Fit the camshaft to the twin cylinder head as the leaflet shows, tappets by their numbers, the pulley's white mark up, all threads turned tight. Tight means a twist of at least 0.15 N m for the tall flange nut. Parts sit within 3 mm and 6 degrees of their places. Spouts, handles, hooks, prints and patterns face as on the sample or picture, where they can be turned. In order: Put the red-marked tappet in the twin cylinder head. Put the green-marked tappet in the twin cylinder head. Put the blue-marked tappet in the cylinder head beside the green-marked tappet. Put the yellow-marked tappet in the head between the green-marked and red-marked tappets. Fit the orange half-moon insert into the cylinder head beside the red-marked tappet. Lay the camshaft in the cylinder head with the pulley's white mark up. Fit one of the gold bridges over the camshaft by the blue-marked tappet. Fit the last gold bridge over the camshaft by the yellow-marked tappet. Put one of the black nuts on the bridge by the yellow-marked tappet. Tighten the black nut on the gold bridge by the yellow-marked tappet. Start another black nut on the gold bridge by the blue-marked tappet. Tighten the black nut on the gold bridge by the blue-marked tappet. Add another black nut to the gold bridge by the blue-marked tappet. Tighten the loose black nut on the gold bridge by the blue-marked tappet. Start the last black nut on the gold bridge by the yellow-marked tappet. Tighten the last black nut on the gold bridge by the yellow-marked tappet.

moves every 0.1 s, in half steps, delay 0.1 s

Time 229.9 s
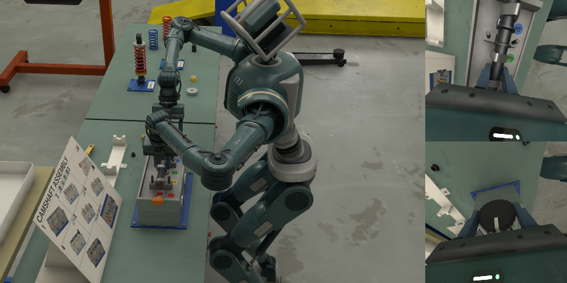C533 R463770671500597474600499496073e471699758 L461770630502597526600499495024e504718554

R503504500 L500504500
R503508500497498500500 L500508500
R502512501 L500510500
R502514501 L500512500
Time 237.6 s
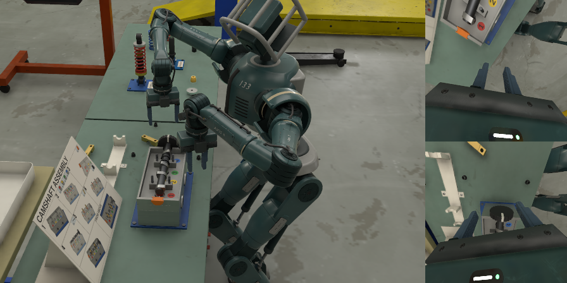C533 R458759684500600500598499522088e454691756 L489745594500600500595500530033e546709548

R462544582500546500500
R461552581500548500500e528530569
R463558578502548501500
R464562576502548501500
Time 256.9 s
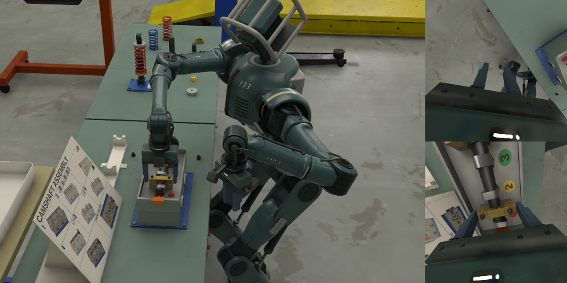C533 R461773614500600500600500496083e461705688 L514746553500600499443501582033e585718552

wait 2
R500482500
R500462500500500500460
R498446503500498500460
R491444508500492500460
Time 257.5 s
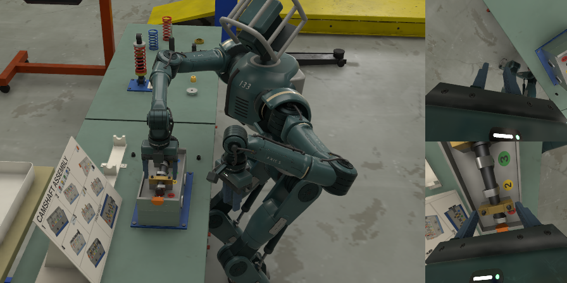C533 R461767614500600500600500496076e461703689 L514746553500600499443501582033e584718552

R465456529503482500460
R440474549506474499467
R420490565506468499500
R417504570504466501500
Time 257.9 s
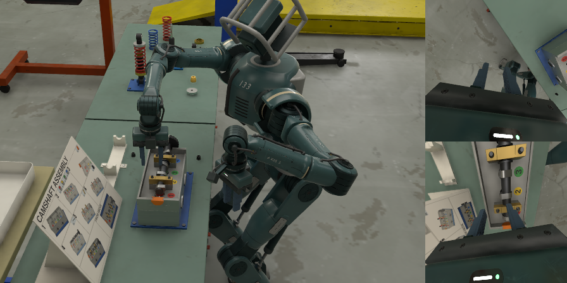C533 R451759622500600503599500511040e459699694 L514746553500600499443501582033e585718552

R413512572506466502500
R413516572506464502500
R413520572506464502500
R413522572506464502500
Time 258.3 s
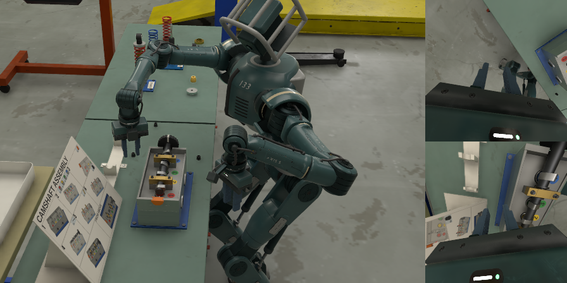C533 R433762637498600506593500537030e453701705 L514746553500600499443501582033e585718552

R411524573505464504500
R413526572505464504500
R414528570505464504500
R416530567506464505500
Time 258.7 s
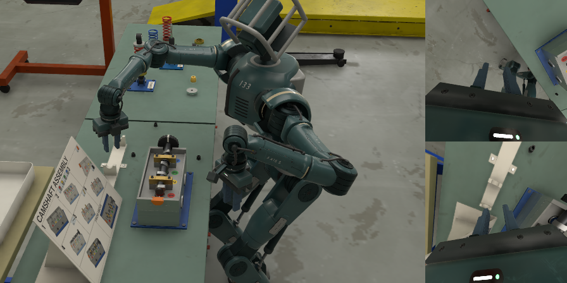C533 R414767652494599508580500560030e449705715 L514746553500600499443501582033e585718552

R414532570505464506500
R415534568504464505500
R415536568504464505500
R417538565504464505500
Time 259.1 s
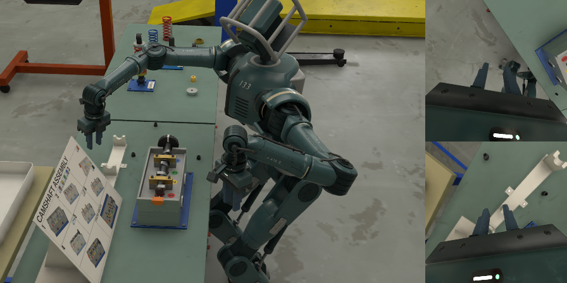C533 R395774666489599509562500579030e447710721 L514746553500600499443501582033e585718552

R419542566504464505500
R423548562504464505500
R431554553504466505500
R444558543502470504500
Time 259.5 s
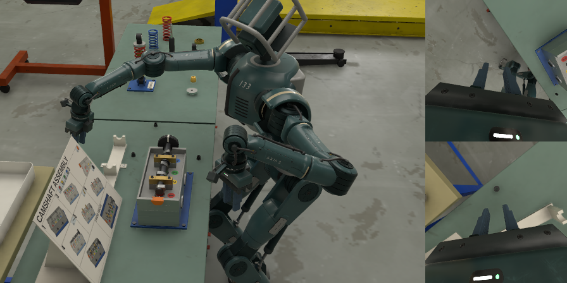C533 R378784680483598507539500592030e446718722 L514746553500600499443501582033e585718552

R465552526500480503500
R487542507500490503500
R498524499
R500512500
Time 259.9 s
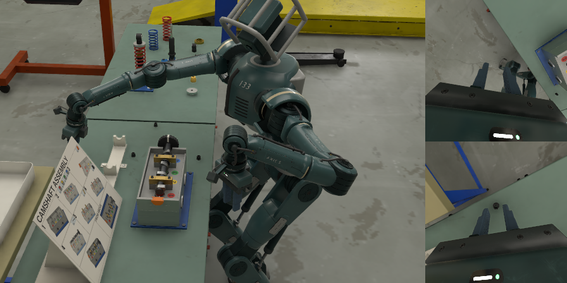C533 R371794685480598505527500596030e448727716 L514746553500600499443501582033e585718552

hold
R500502497
hold
hold
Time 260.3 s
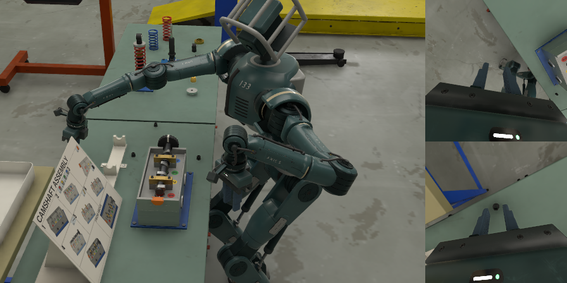C533 R371795685480598505527500596030e448728716 L514746553500600499443501582033e584718552

hold
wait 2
Re500490497
R500502500
R500514497
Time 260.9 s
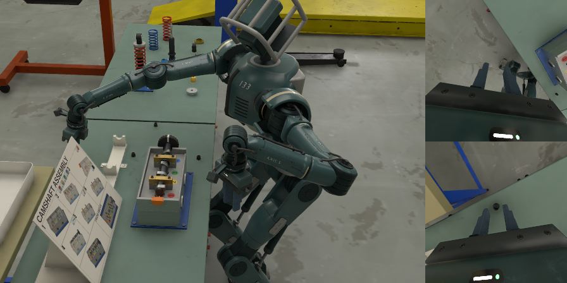C533 R371795685480598506527500596030e448727715 L514746553500600499443501582033e584718552

R499530494
R502536497e517538458
R504530501e507522485
R503518502e502506501
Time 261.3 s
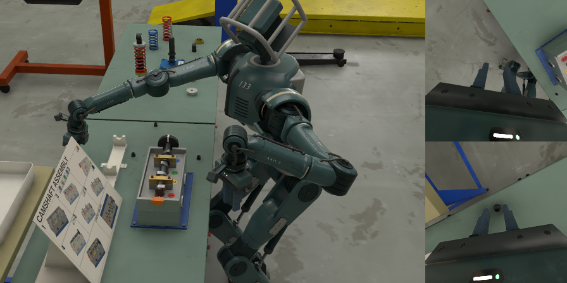C533 R372800684480598505527500596030e450732709 L514746553500600499443501582033e584718551

hold
hold
R500500500500500500470
hold
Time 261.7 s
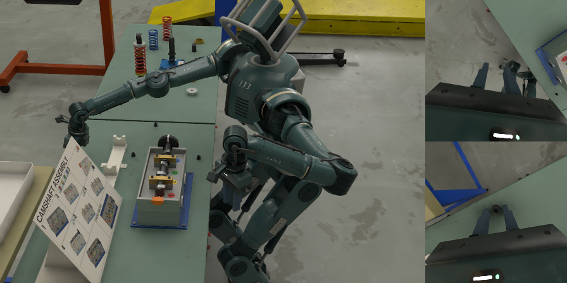C533 R372802684480598505527500596029e450732709 L514746553500600499443501582033e585718552

hold
hold
hold
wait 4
R500496500
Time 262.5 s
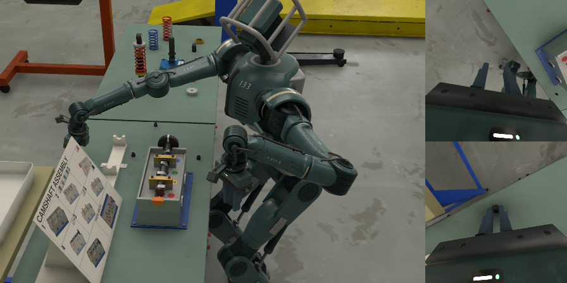C533 R372802684480598505527500596014e450732709 L514746553500600499443501582033e585718552

R497482498500498500500
R498466496500494500500
R510460487500490500500
R521458479500484500500
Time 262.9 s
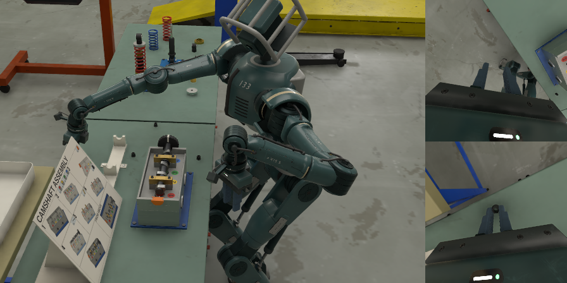C533 R372797683480598505524500597014e449729712 L514746553500600499443501582033e585718552

R531458473498482499500
R541454463498476499500
R557448448500470500500
R571446436500466500500
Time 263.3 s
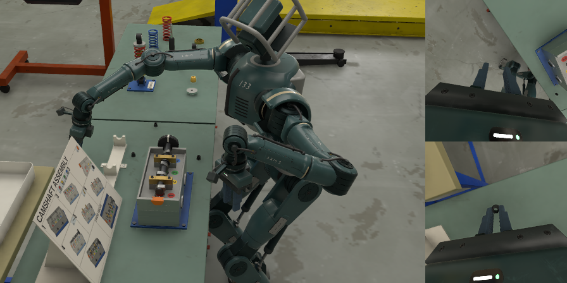C533 R379788677479598501509500600014e446717723 L514746553500600499443501582033e585718552

R579448432500462500500
R581452431501462498500
R581452431501462498500
R580456428498462499500e508462486
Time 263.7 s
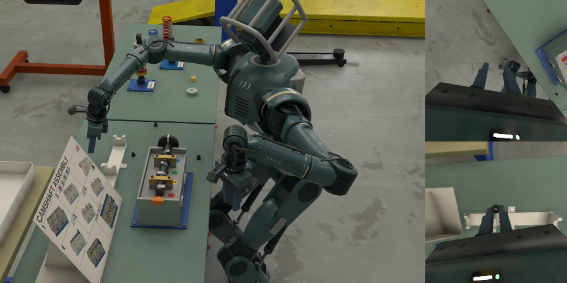C533 R396777663479598497482500598014e446706727 L514746553500600499443501582033e585718552

R581460431498464499500
R583462430501464498500
R583462430501464498500
R582464429500464500500
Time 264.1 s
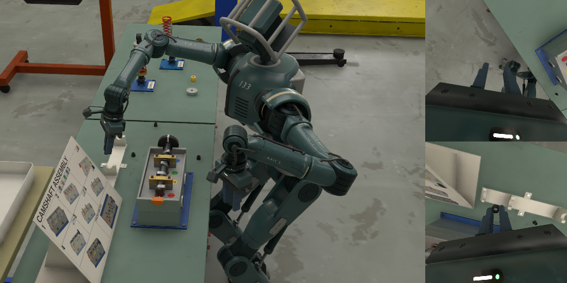C533 R414768648481598491456500590014e448699723 L514746553500600499443501582033e584719551

R583466428498462499500
R585470429500464500500
R586472427500464500500
R586476427500464500500
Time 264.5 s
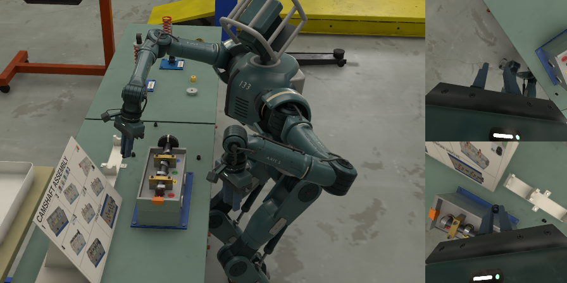C533 R432761633484598487433499574014e451695715 L514746553500600499443501582033e584719551

R586480427498462499500e521490446
R581492434500466500500
R567508445500472500500
R546524462500480500500
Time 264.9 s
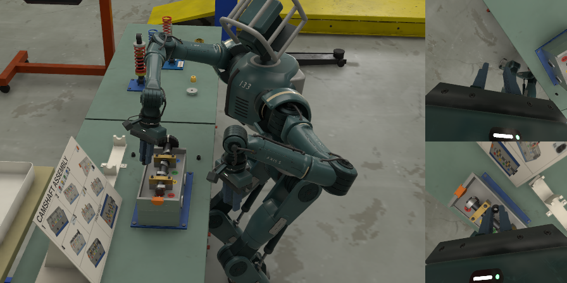C533 R450758619488598483416499555014e456693704 L514746553500600499443501582033e584718551

R522532481498488499500
R506530495
R500518500500498500500
R497508500
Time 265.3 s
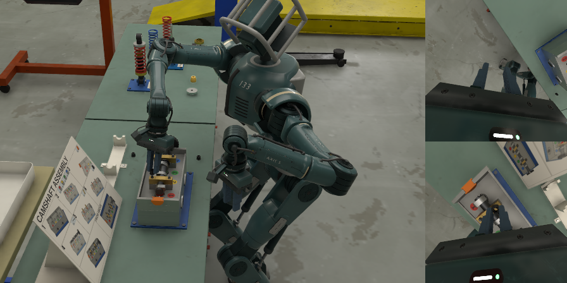C533 R454764615490598482412500548014e457697699 L514746553500600499443501582033e584718551

hold
hold
hold
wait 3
R500504500
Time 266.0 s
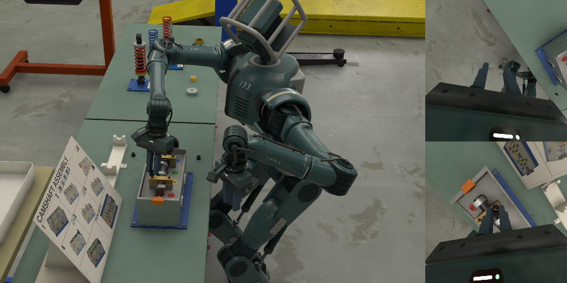C533 R454765615490598482412500548014e456698699 L514746553500600499443501582033e584718552

R500508500501500498500
R500510500
R500510500
R500510500
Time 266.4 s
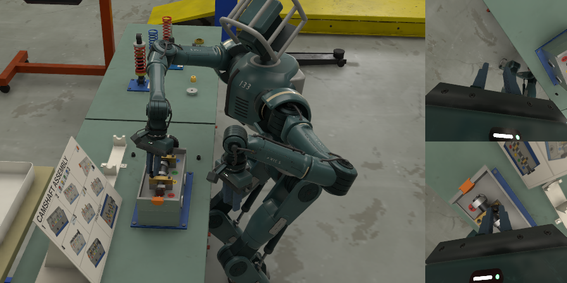C533 R454766615491598483412500548014e456698699 L514746553500600499443501582033e584718552

hold
R500504500
hold
hold
R500500500
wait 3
R500500500500500500510
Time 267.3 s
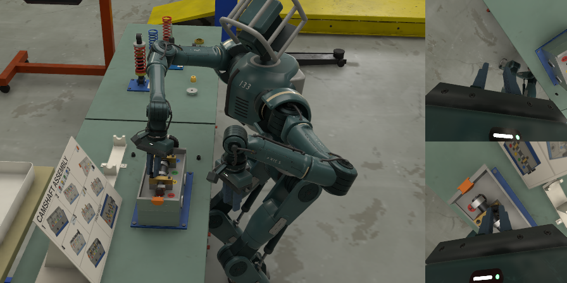C533 R454767615491598483412500548014e456699699 L514746553500600499443501582033e584718551

R500500500500500500509
hold
hold
R498500499504500498500
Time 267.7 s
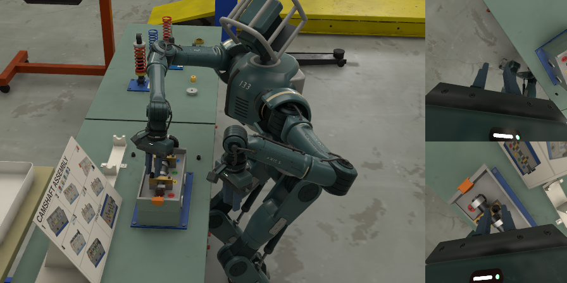C533 R454767615491598483412500548023e456699699 L514746553500600499443501582033e584718551

R498500499512500494500
R500498497519500489500
R500498497523500487500
R501498498521500489500
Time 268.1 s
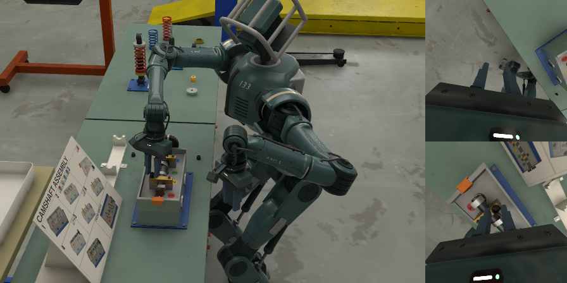C533 R454767615495599490412500548023e458700695 L514746553500600499443501582033e584718551

R501498498512500494500
R500498500505500496500
hold
hold
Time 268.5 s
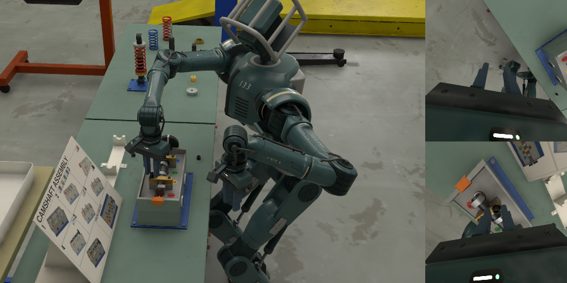C533 R454766615501600501412500548023e461703689 L514746553500600499443501582033e584718551

hold
hold
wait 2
Re494518501
R500502500e491530506
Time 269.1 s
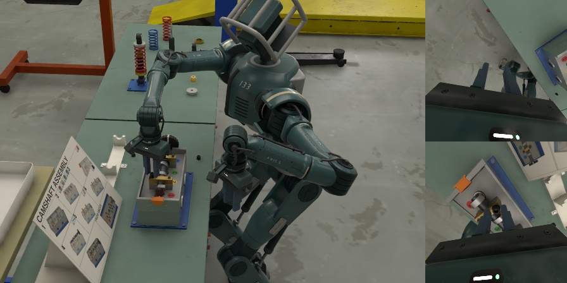C533 R454766615501600501412500548023e461703689 L514746553500600499443501582033e584718551

Re490538503
Re493538500
R499502502500492500500e494532501
R499502502500482500500e497518500
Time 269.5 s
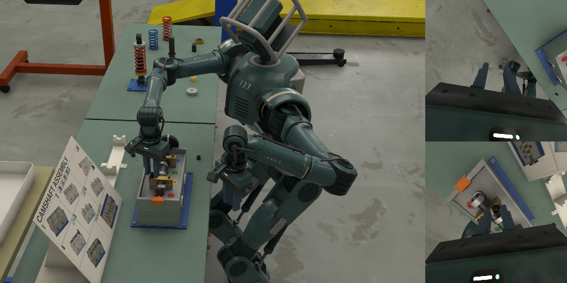C533 R454766615501600501412500547023e460710689 L514746553500600499443501582033e584718552

R500502500500474500500
R501502498499470502500
R501502498499468502500
R500502500500470500500
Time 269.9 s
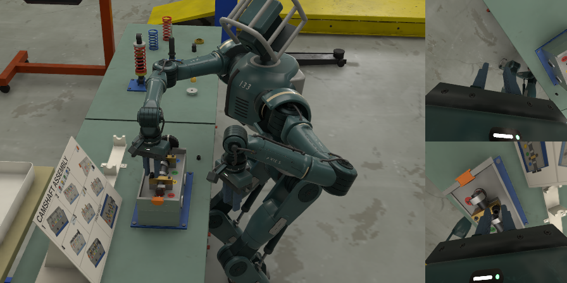C533 R454767615500600500404500529023e459713690 L514746553500600499443501582033e584719551

R502502501500476500500
R503502502499482502500
hold
hold
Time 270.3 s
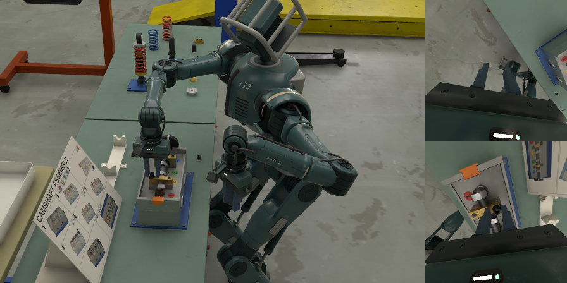C533 R454767615499600500401500513023e459713690 L514746553500600499443501582033e584719551

hold
R500500500502500501477
hold
hold
hold
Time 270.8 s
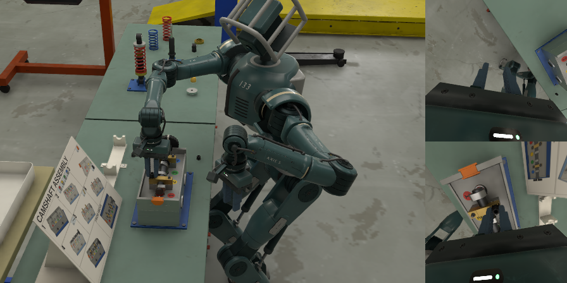C533 R454767615499600500401499513013e459713690 L514746553500600499443501582033e584719551

hold
hold
R501500496500542497500
R501500496500588497500
R500500497498610499500
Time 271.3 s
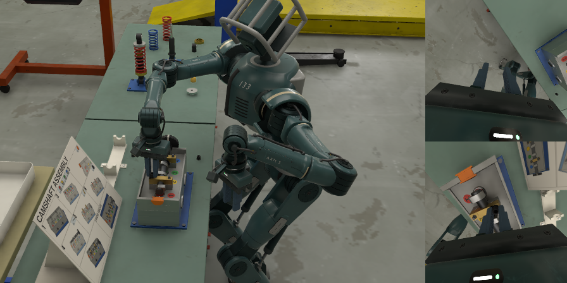C533 R454767615499600501406499533012e459713690 L514746553500600499443501582033e584719551

R500500497498612499500
R497500498499614502500
R497500498499614502500
R497500498497612500500
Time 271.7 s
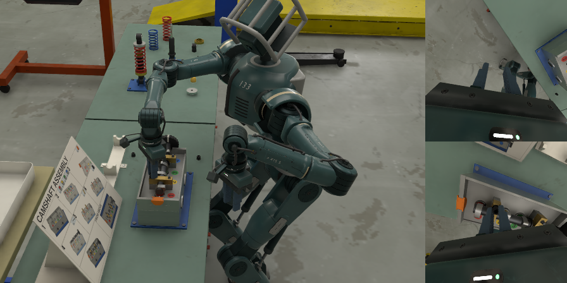C533 R454767615500600501459499591012e459712689 L514746553500600499443501582033e584719551

R496500499499612502500
R496500502499614502500
R496500502499614502500
R496500502499612502500
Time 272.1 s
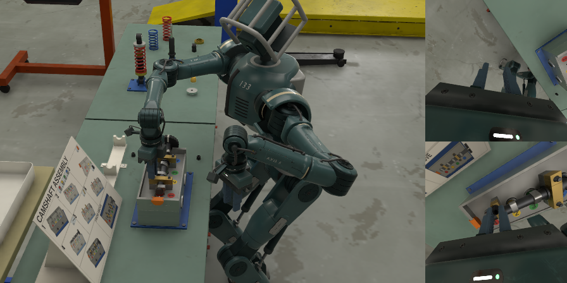C533 R454768614500600501539499592012e459712689 L514746552500600499443501582033e584719551

R496500505499612502500
R496500505500614503500
R498500506502612501500
R498500506502614501500
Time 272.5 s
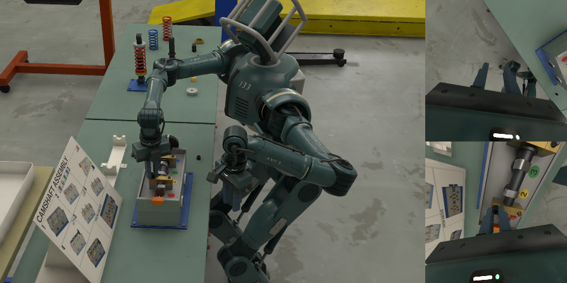C533 R454768614500600500594500534012e460711689 L514746552500600499443501582033e584719551

R500500507502612501500
R501500506502612501500
R502500507502612501500
R502500507500612500500
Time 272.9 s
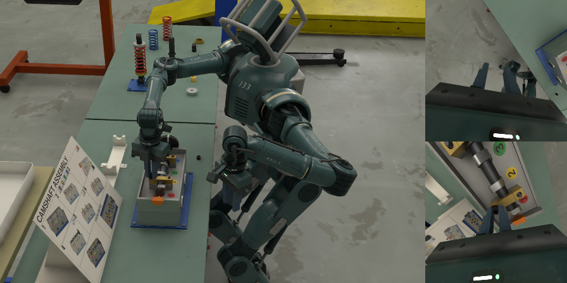C533 R453768614500600500588500453012e460710689 L514746553500600499443501582033e584719551

R504500505500610500500
R506500505500612500500
R506500505500612500500
R508500503500610500500
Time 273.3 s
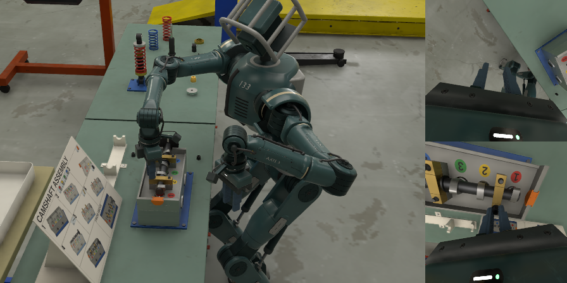C533 R453768614500600500526500403012e460709689 L514746553500600499443501582033e584719551

R506500502500608500500e499500504
R507500500500594500500
R507498500500572500500
R506498499500546500500
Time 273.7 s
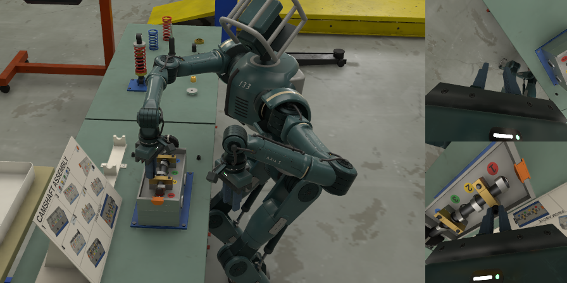C533 R453768615500600501455501411012e460708689 L514746553500600499443501582033e584718552

R506498499500524500510
R507498498500510500509
hold
R500500500
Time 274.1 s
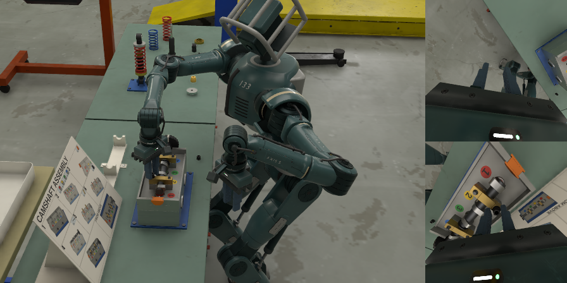C533 R454767614500600501440501420021e460708689 L514746553500600499443501582033e585718552

R499502502500492500500
R500500500500456500500
R500500500500418500500
R500500500500398500500
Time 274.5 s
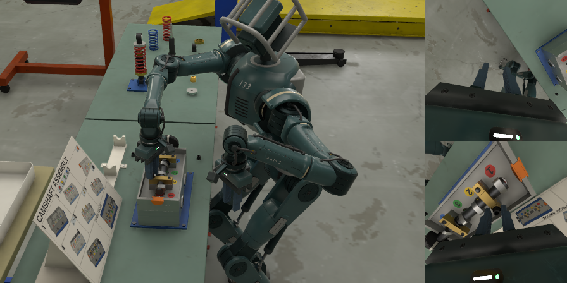C533 R454768614500600501459501409021e460708689 L514746553500600499443501582033e585718552

R499500502500394500500
R500500500500394500500
R500500500500394500500
R500500500500394500500
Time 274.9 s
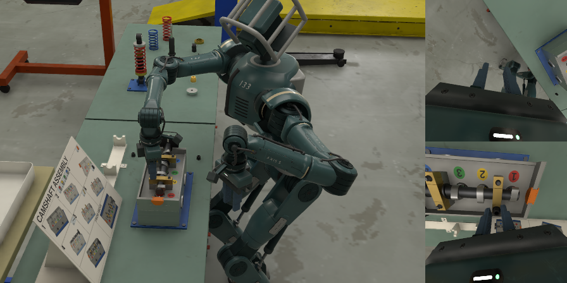C533 R454768615500600500535500406021e460709689 L514746553500600499443501582033e584718552

R498500499500396500500
R500500500500396500500
R500500500502394501500
R499500502502396501500
